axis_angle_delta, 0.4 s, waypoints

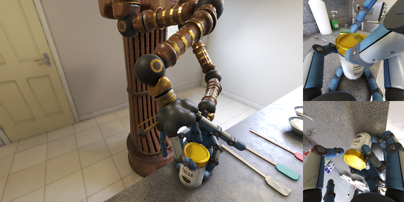R 750 -370 135, 48 27 -84, -50 87 0, 87, tips 0 -54 178, 119 0 176, 0 52 178, -124 0 174. L 747 -362 54, 48 -84 -27, -52 -52 68, 97, tips 0 61 179, 61 -4 178, 6 -56 178, -55 6 178. Camera 921 -648 481, -72 49 -49, 56 83 -1

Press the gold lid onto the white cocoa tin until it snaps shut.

right position: 0.0 0.1 2.0; rotation: 0.52 0.83 0.20 0.1; gripper: 7.3; thumb: 0.0 0.9 0.1; index: 2.7 0.0 -1.8; middle: 0.0 -0.9 0.1; ring: -2.2 0.0 -1.7
left position: 0.0 0.0 -0.4; rotation: -0.90 -0.44 -0.02 0.5; gripper: 8.3; thumb: 0.0 -1.4 -0.3; index: -1.8 0.4 -0.3; middle: -0.6 1.3 -0.3; ring: 1.3 -0.5 -0.3
